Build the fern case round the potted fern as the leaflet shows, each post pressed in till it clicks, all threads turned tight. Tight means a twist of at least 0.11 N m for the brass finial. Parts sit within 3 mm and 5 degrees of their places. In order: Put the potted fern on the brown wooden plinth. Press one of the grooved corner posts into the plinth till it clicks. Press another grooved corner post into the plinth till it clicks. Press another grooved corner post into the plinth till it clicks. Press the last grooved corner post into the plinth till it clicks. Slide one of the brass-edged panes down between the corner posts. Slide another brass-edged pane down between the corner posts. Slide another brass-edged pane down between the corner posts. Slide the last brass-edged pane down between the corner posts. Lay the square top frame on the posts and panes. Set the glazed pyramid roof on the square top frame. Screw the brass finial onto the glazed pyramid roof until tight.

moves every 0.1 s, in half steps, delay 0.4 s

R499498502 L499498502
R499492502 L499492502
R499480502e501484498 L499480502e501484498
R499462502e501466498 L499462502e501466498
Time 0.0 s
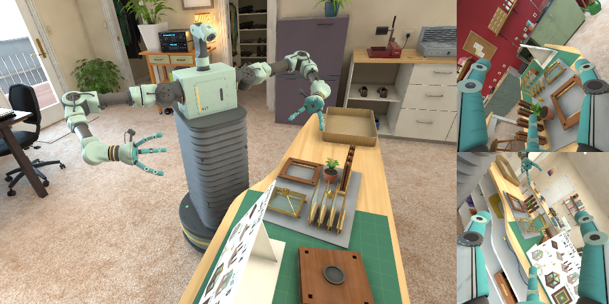C532 R430629455598513512516461409142t500418647i571541647m429541647e337592502 L583627511451513414421536550142t500582647i571459647m429459647e599593627

R499444502e500450500 L499444502e500450500
R499436502e499446502 L499436502e500446500
R499440502e500448500 L499440502e500448500
R499444502e500450500 L499444502e500450500
R499450502e501454498 L499450502e501454498
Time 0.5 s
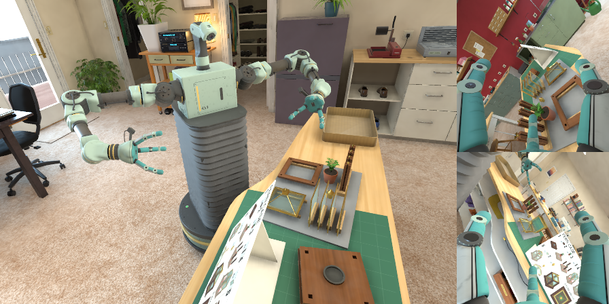C532 R430626455598513512516461409142t500418647i571541647m429541647e337590502 L583624511451513414421536550142t500582647i571459647m429459647e599591627

R499454502e501456498 L499452502e501456498
R499456502e501458498 L499456502e503460499
R499466502e501462496 L499466504e503462497
Le503478497
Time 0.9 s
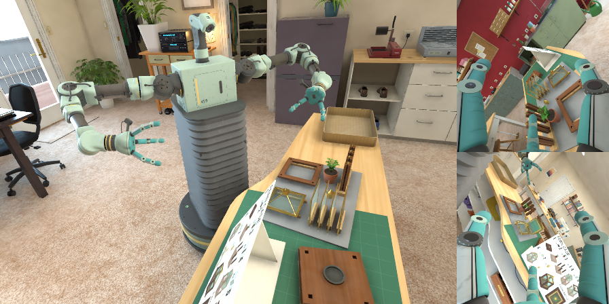C532 R430617455598513512516461409142t500418647i571541647m429541647e337581502 L583614511451513414421536550142t500582647i571459647m429459647e599582627

hold
hold
hold
hold
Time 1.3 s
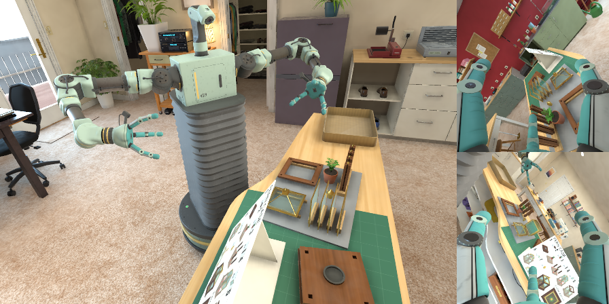C532 R430610455598513512516461409142t500418647i571541647m429541647e337573502 L583607511451513414421536550142t500582647i571459647m429459647e599575627

L499496502
hold
B500499503
B499496508
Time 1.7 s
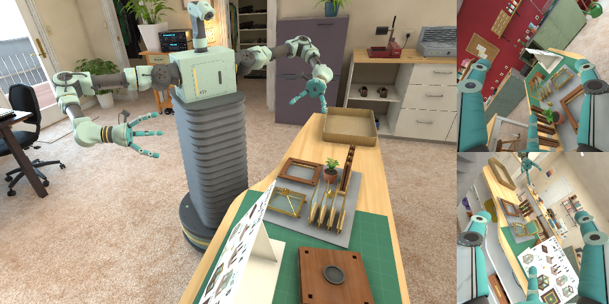C532 R430609455598513512516461409142t500418647i571541647m429541647e337571501 L583607511451513414421536550142t500582647i571459647m429459647e599574627

B499493514
R495498502 B498490520
B498487526
B498483533
B497481539
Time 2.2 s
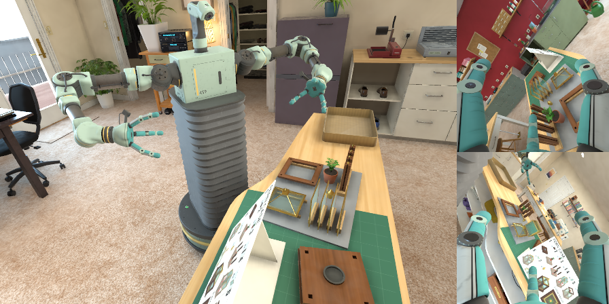C532 R431609454598514513518461410142t500418647i571541647m429541647e337571500 L583607513452513413420535549142t500582647i571459647m429459647e598574628

B497478544
B497476549
B497473554
B496471559
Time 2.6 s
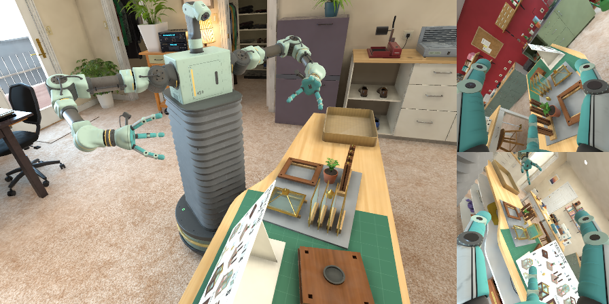C532 R435609450597513522525461411142t500418647i571541647m429541647e338571489 L582607521460513409417536542142t500582647i571459647m429459647e588574636

B496469563
B496467567
B496464571
B496463575
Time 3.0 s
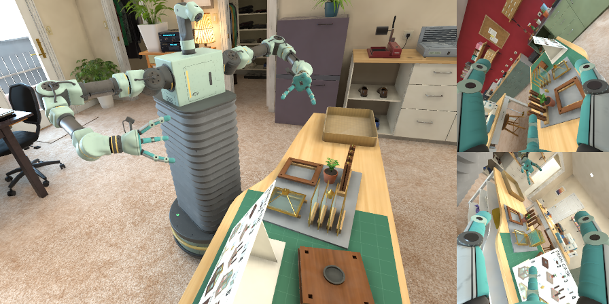C532 R443609443592513536538461416142t500418647i571541647m429541647e341571468 L578607536474513404411536529142t500582647i571459647m429459647e568574650

B496461578
B496460580
B496459582
B496459584
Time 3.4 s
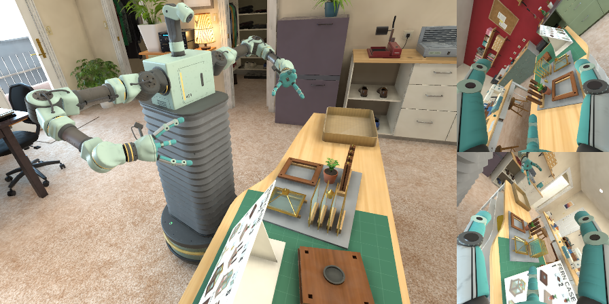C532 R456609436583513554555461426142t500418647i571541647m429541647e351571441 L569607555494513401407536510142t500582647i571459647m429459647e537574664

L498498499 B495458586
B495457586
B496457587
B496457587
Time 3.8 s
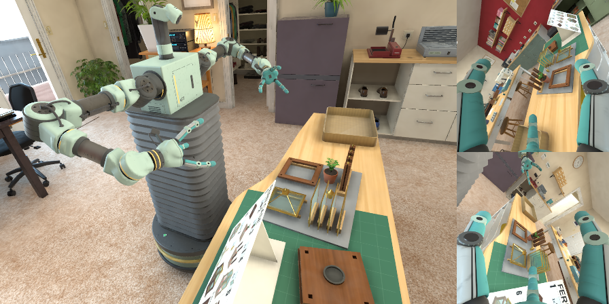C532 R473609431567513573571461441142t500418647i571541647m429541647e369571411 L554607574518513402407536488142t500582647i571459647m429459647e497574672

B496457586
R500498500 B496457585
B496458584
B495460582
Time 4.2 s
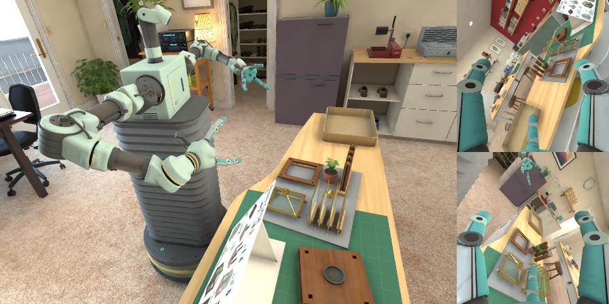C532 R491609431547513588584461461142t500418647i571541647m429541647e396571385 L533607589543513410414536464142t500582647i571459647m429459647e454574670

B496461579
B496462577
B496463574
B496465570
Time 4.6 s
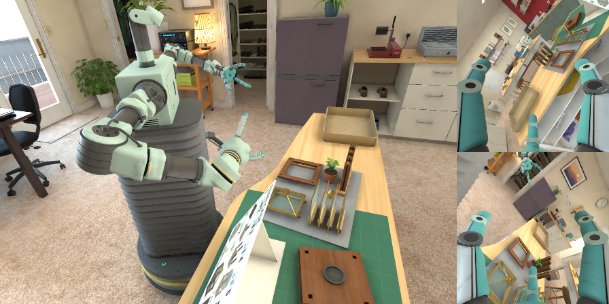C532 R509609435523513596591461484142t500418647i571541647m429541647e429571367 L510607599564513424425536444142t500582647i571459647m429459647e412574657

B496467566
B496469562
B496472558
B497474553
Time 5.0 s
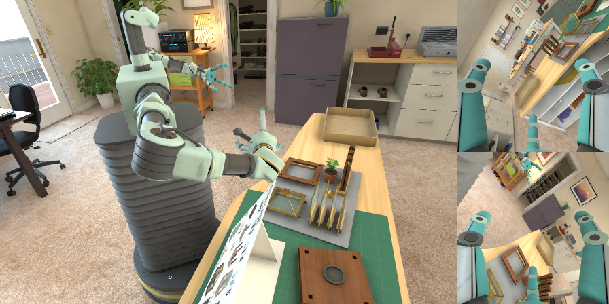C532 R524609443501513599592461505142t500418647i571541647m429541647e462571358 L487607602579513440440536428142t500582647i571459647m429459647e378574636

B497476548
B497479542
B497482536
B498485531
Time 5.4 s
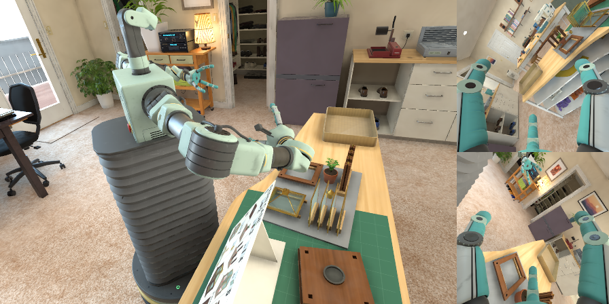C532 R534609451483513598590461521142t500418647i571541647m429541647e489571356 L469607601589513456454536419142t500582647i571459647m429459647e355574614

B498488525
B499491519
B499494512
B499497506
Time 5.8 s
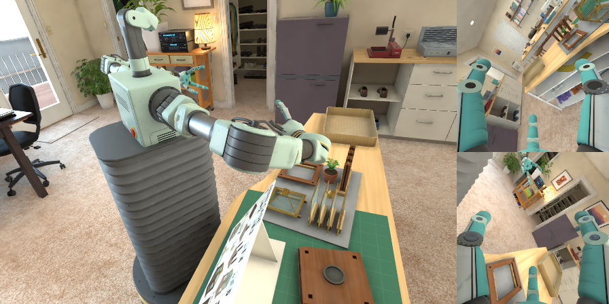C532 R540609458471513595586461532142t500418647i571541647m429541647e508571358 L457607599593513467464536414142t500582647i571459647m429459647e341574597

hold
hold
hold
hold
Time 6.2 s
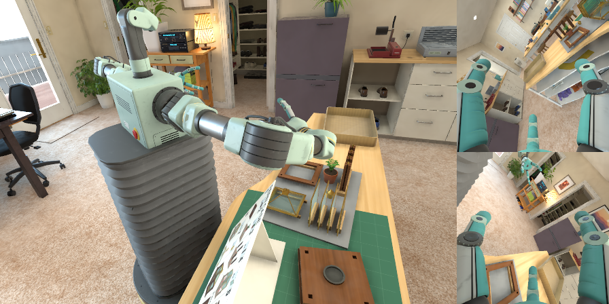C532 R542609461466513593585461536142t500418647i571541647m429541647e517571360 L452607597595513472469536412142t500582647i571459647m429459647e336574588

hold
R509502499494500493500t500505500i496498500m504498500
R522506500488498487500t500512500i490494500m510494500
R537512503481496478500i490494500m510494500
R548516503475496471500t500510499i491495499m509495499
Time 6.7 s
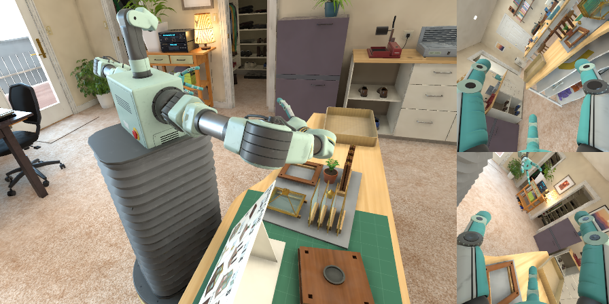C532 R541609461466513593585461536142t500418647i571541647m429541647e517571360 L452607598595513472469536412142t500582647i571459647m429459647e336574588

R556520504470494465500t500506500i491495500m509495500
R560520506469494465500t500505500i490495500m510495500
R562520506469492465500t500505500i490494500m510494500
R562520506467492464500t500506500i490494500m510494500
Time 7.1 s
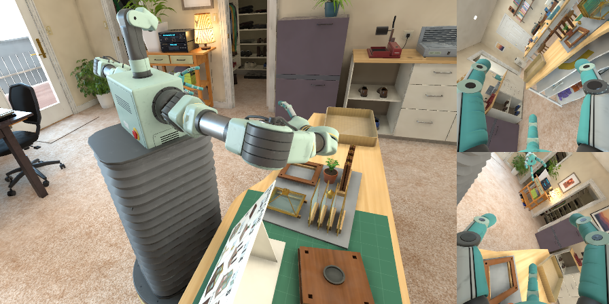C532 R544610461466520592582458539127t500428647i562536647m438536647e518572361 L452607597595513472469536412142t500582647i571459647m429459647e336574588

R562522504466490466500t500508500i496498500m504498500
R562522504466490466500t500508500i496498500m504498500
R562524504465488468500t500509500
R562524506465488468500t500501500i494496499m506496499
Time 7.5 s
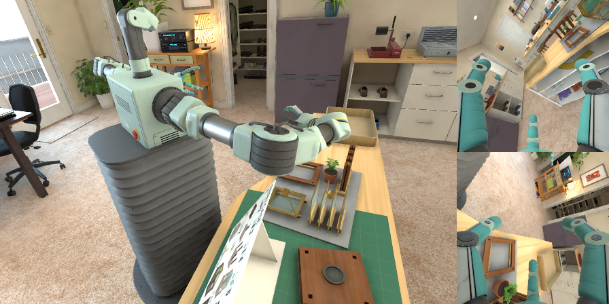C532 R554615462468542585571451550106t500436647i551530647m449530647e522579364 L452607598595513472469536412142t500582647i571459647m429459647e336574588

R562524506465486468500t500512499i478487496m522487496
R562522506465484468500t500502500i500499500m500499500
R561522508465484469500i505503501m495503501
R559522507464482471500
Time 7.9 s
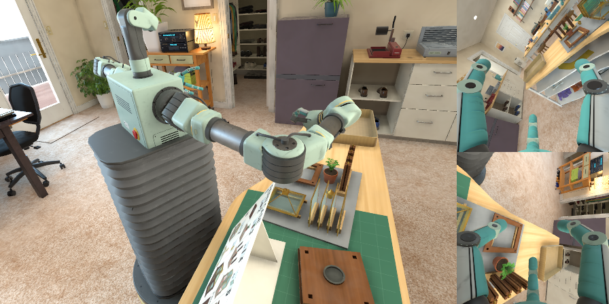C532 R564619463473562574558449564090t500445647i545527647m455527647e529589371 L452607597595513472469536412142t500582647i571459647m429459647e336574588

R559522507463482473500
R559522507461480473500
R559524507463480473500
R559524507462480475500
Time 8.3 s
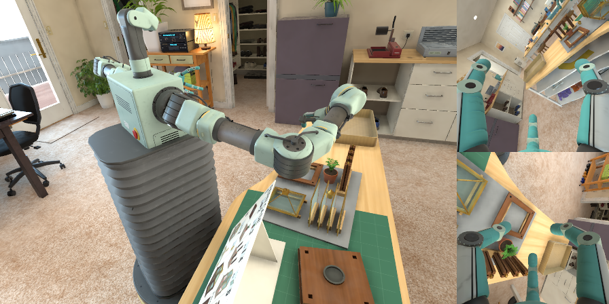C532 R575624463480579558543454578077t500450647i539522646m461522646e537593382 L452607598595513472469536412142t500582647i571459647m429459647e336574588

R557528507462480477500
R555532508461478479500
R547538507461478479500
R538544506462478481500
